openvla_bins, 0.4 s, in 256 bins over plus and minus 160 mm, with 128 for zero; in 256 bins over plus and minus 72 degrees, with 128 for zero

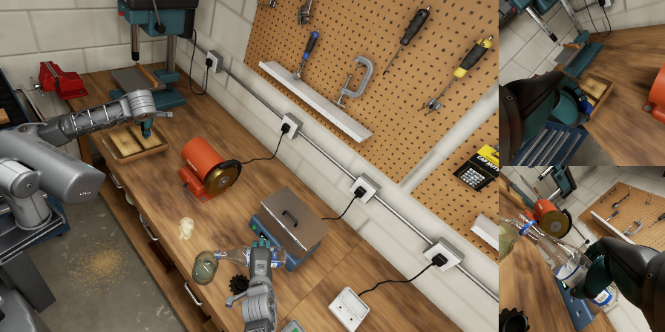R 28 293 942, 6 16 98, 6 -99 16, 56, tips 15 11 124, 21 81 125, 4 83 125, -12 83 122. L -385 -127 1076, -25 69 68, 28 73 -63, 22, tips 15 -29 124, 24 -67 126, 6 -65 125, -11 -43 56. Base. Camera 1002, 24 -67 -70

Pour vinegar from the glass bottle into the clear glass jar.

123 139 139 127 116 139 111 128 128 128 128 128 128 128 128 128 128 128 128 128 128 128 128 128 128 19 127 128 128 128 128 128 128 128 128 128 128 128 128 128 128
